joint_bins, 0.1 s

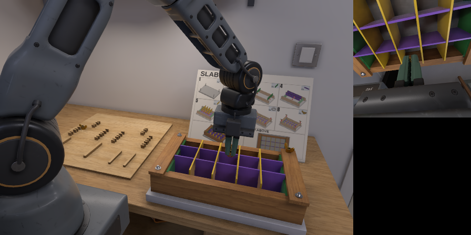R joints 44 25 109 0 46 -44, 372 -298 156, 0 1 -100, -1 -100 -1, 3. Torso joints 578. Base. Camera -173 -314 463, 88 26 -39, 29 -96 1

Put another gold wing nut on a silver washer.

138 134 118 129 132 119 0 128 128 128 128
